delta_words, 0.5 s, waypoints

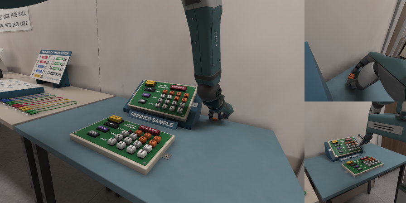R 309 253 642, -1 78 62, 100 0 2, 16, tips 15 25 125, 15 69 126, 6 44 74. Base. Camera 272, 2 29 96, 100 -5 0

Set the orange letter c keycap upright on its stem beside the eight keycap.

R down 4 away 1 tipaway 0 close 9t500506500i500493500m500500500 B500500500
